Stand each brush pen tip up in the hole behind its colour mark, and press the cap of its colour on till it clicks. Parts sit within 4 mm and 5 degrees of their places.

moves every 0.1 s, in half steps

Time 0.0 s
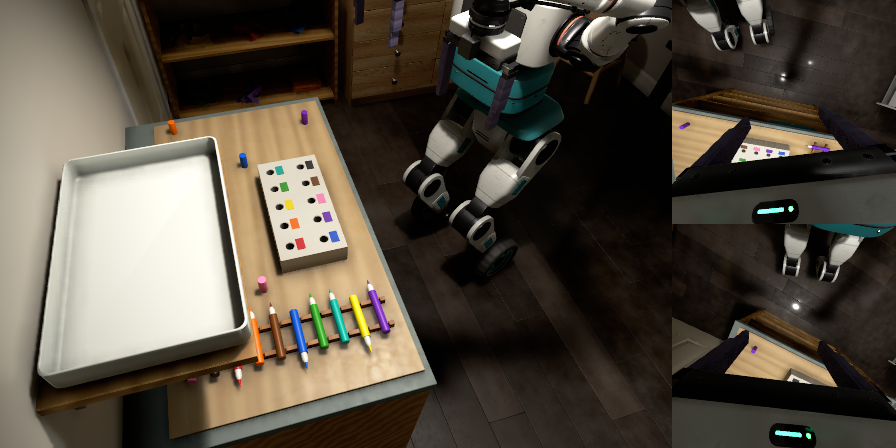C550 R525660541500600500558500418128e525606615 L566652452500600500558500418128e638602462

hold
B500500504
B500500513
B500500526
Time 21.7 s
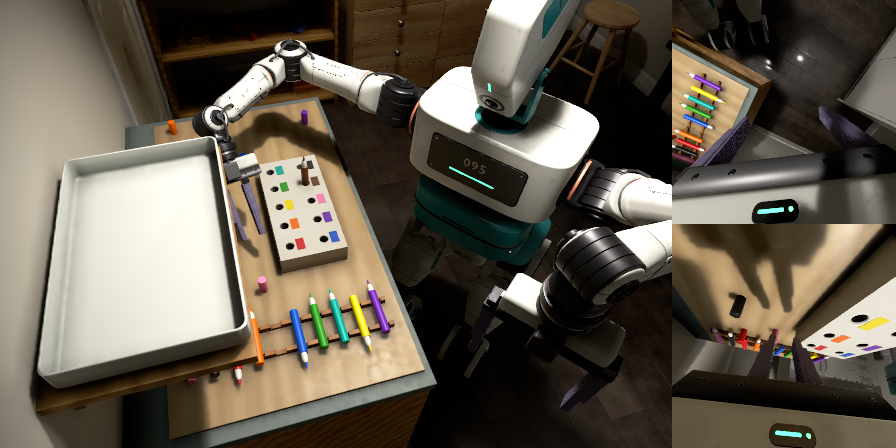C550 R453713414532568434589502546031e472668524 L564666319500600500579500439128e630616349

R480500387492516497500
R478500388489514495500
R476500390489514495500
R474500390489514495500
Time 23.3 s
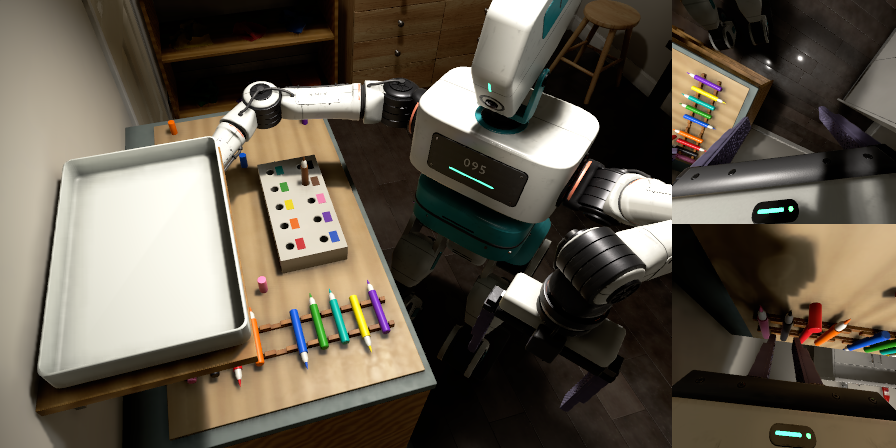C550 R436720359521561424597500526031e458667476 L564666319500600500579500439128e630616349

R508538479
R508534481
R505526486
R503518490
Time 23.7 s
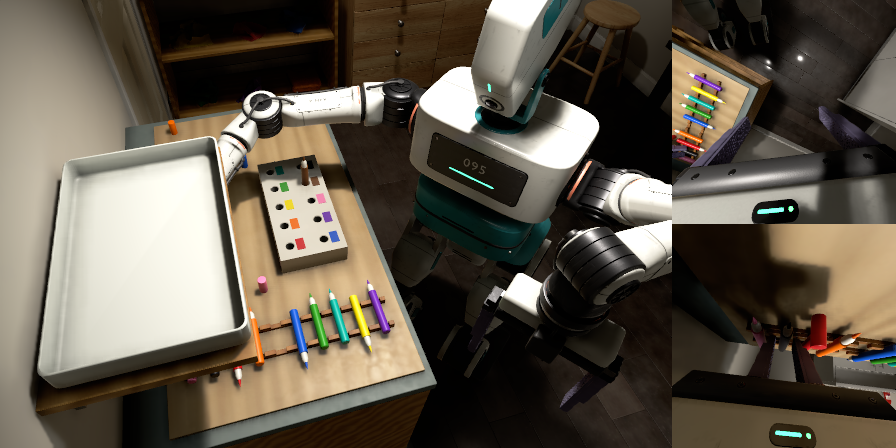C550 R437726355520562424597500526031e459670472 L564666319500600500579500439128e630616349

R502510496
R500502498
hold
R500500500500500500469
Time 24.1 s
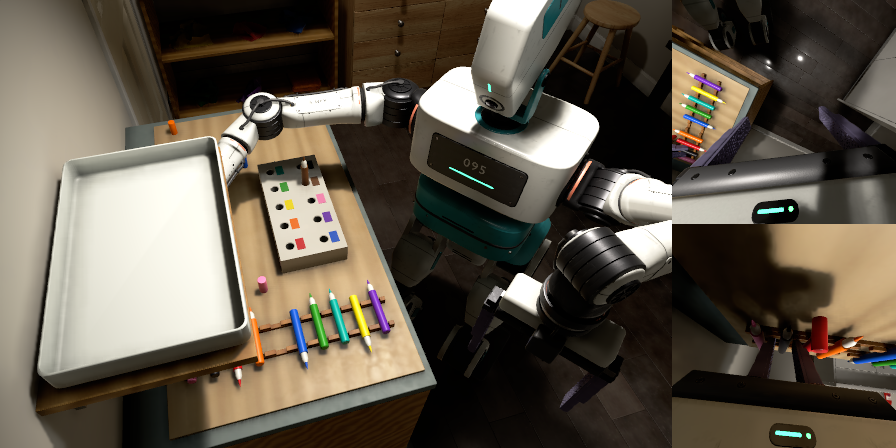C550 R437727355520562424597500526031e459670471 L564666319500600500579500439128e630616349

hold
hold
hold
hold
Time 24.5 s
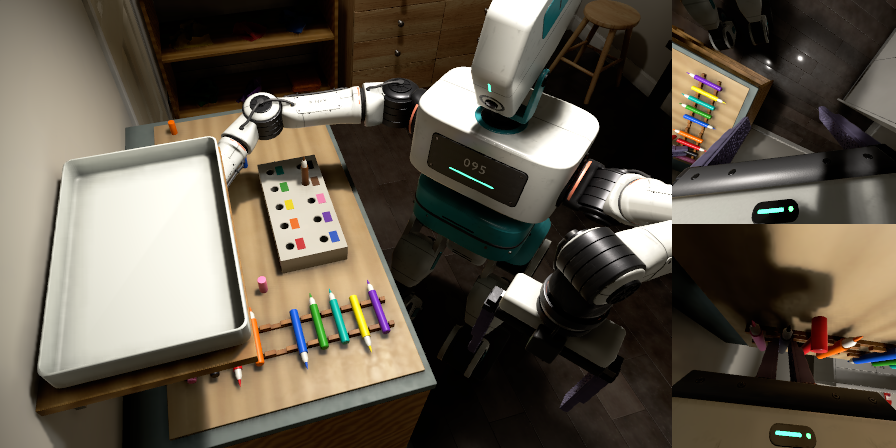C550 R438727355520562424597500526017e459670471 L564666319500600500579500439128e630616349

hold
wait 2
R500480500
R498462504
R493454529496496504500
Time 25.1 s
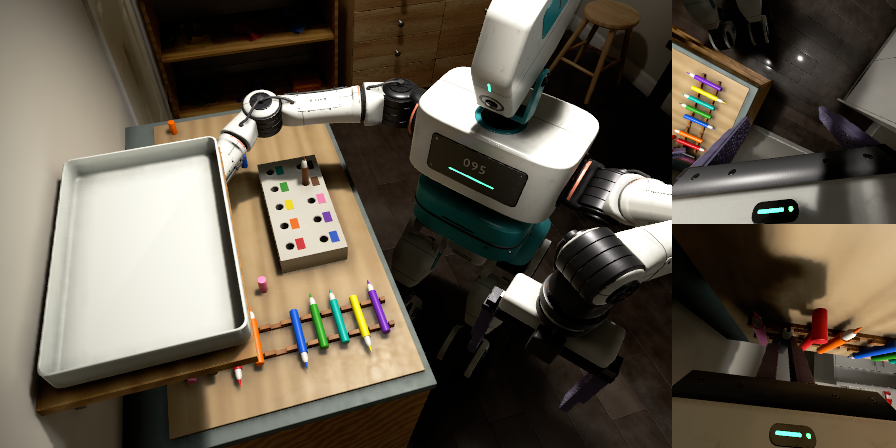C550 R437723355520562424597500526017e458668472 L564666319500600500579500439128e630616349

R487456559495490507500
R482462586493486511500
R481470598491480517500
R485474600492476521500
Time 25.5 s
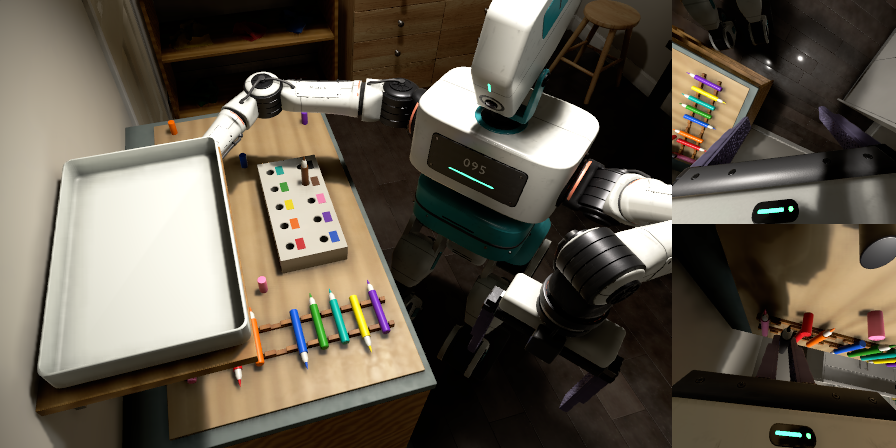C550 R434715372522560423593511535017e458667488 L564666319500600500579500439128e630616349

R491476597492474523500
R496478589494474525500
R501482580494474527500
R505484572494472527500
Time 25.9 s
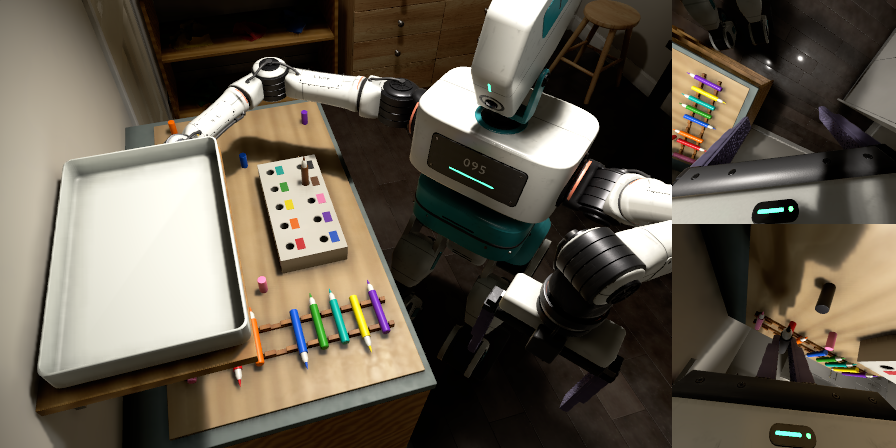C550 R433710390524560424583528549017e461667503 L564666319500600500579500439128e630616349

R506482564494472527500
R509482557494472527500
R513484553494472525500
R513484549494474525500
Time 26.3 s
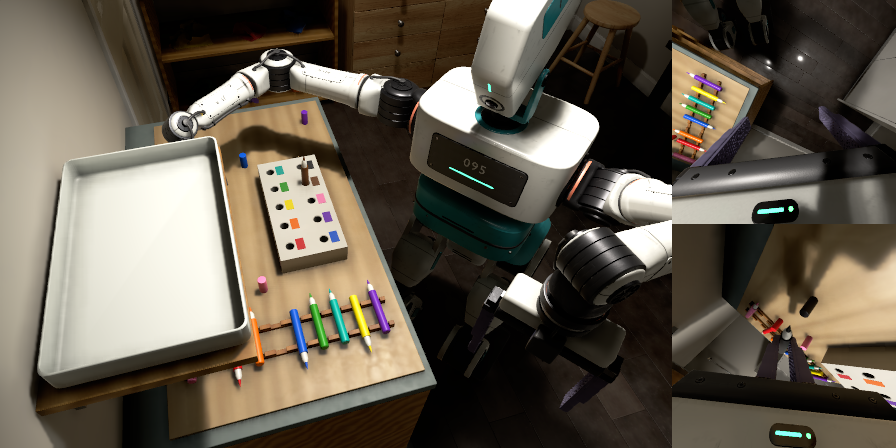C550 R435706405528563427561547564017e465667512 L564666319500600500579500439128e630616349

R512484545494474525500
R514482541492472525500
R516482539492472525500
R515484537494472525500
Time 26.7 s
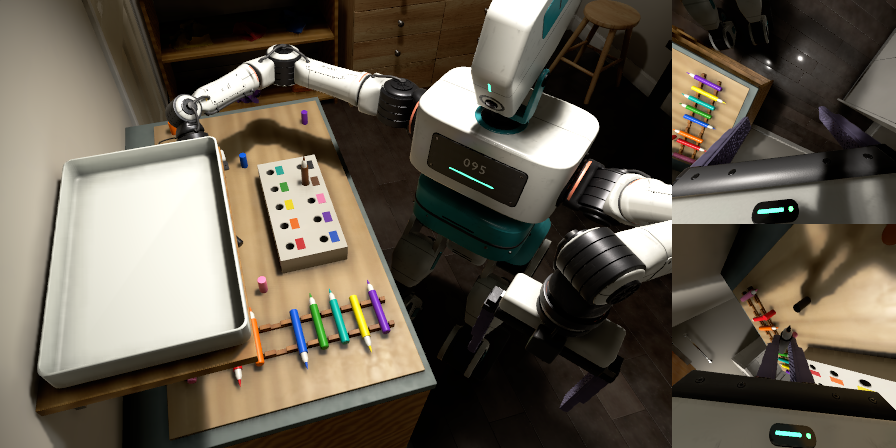C550 R438703413530565430539559571017e468667518 L564666319500600500579500439128e630616349

R517486537494472525500
R517490537492472525500
R518492539490472525500
R518492539490472523500
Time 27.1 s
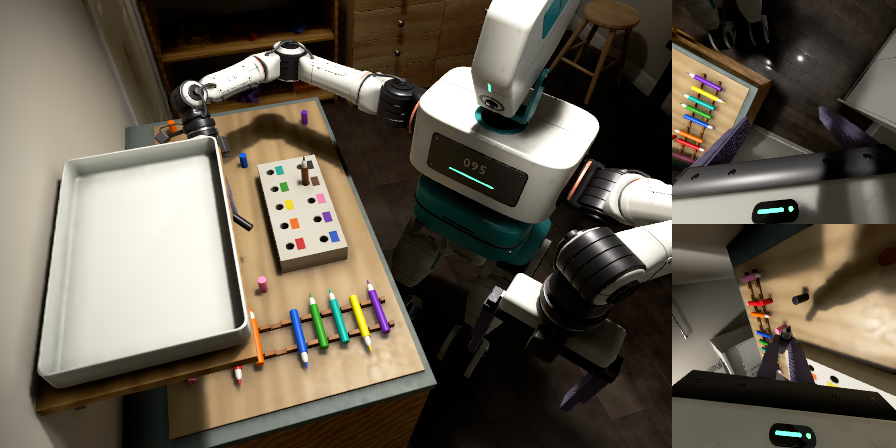C550 R442700423531567433508569572017e471667523 L564666319500600500579500439128e630616349

R517494537492472523500
R517494535492472523500
R517496535492470521500
R515496535490470521500
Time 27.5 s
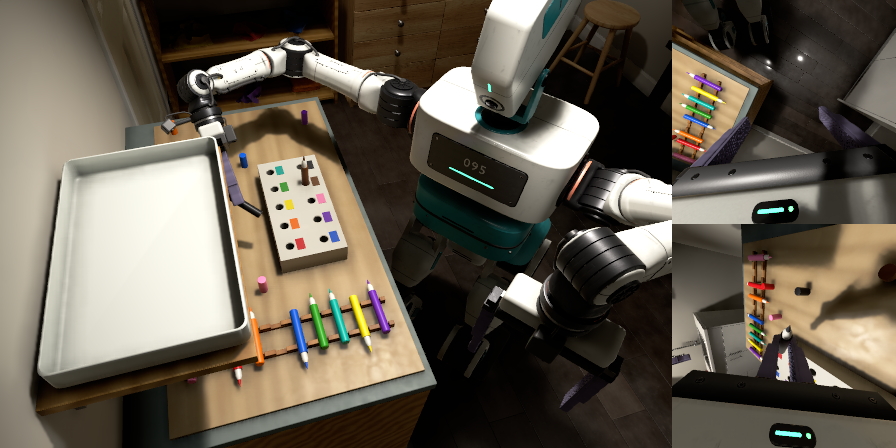C550 R446699430533569435483572568017e474668528 L564666319500600500579500439128e630616349

R515496533490470521500
R517496533490470521500
R517498533490470521500e511512515 Le500500500
R517500533490470521500
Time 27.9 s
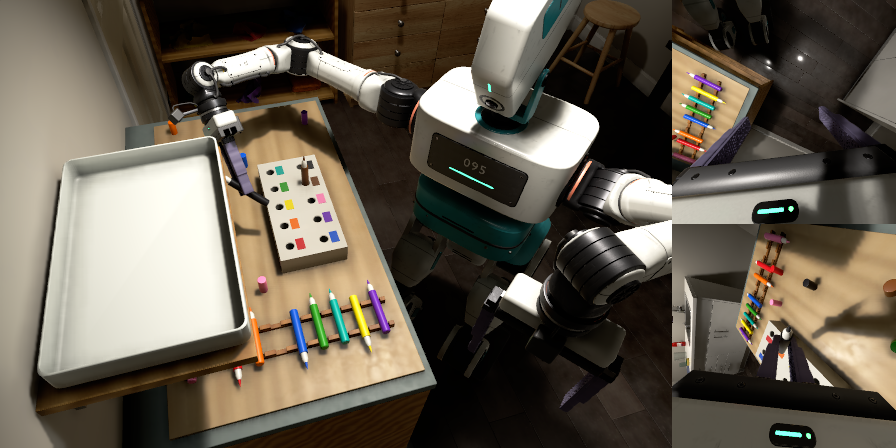C550 R450698438536570438454571553017e477669531 L564666319500600500579500439128e630616349

R517498533490470521500
R517500533492470521500
R517500533490470521500
R517500533490470521500
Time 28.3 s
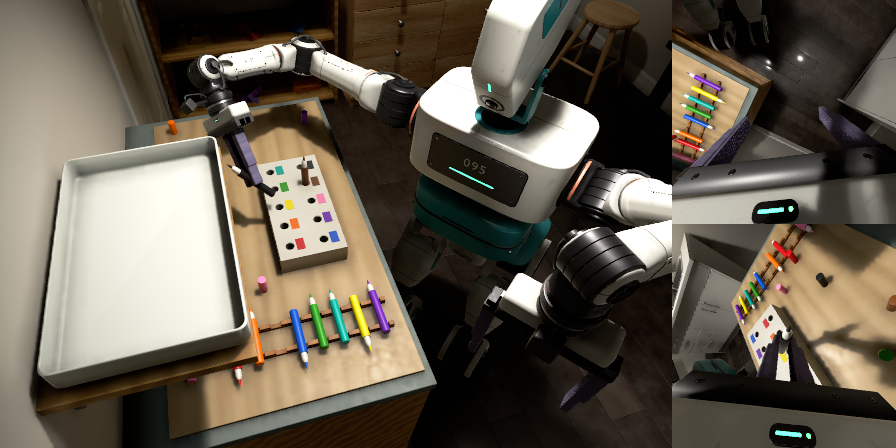C550 R454698445538572441432565535017e480671535 L564666319500600500579500439128e630616349

R517500533490470519500
R517500531490470519500
R517500531490470519500
R517500531488470519500
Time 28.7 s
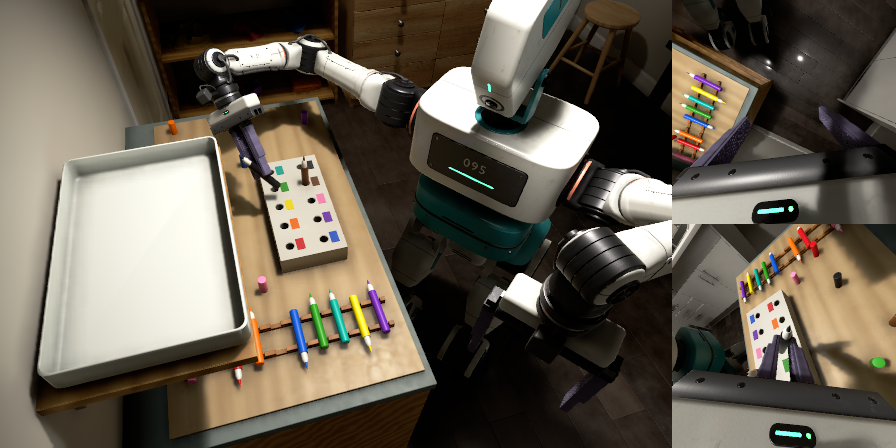C550 R458698452540573445417555513017e483672538 L564666319500600500579500439128e630616349

R515502531488470519500
R517502531490468519500
R517502531490470521500
R517504529488470521500
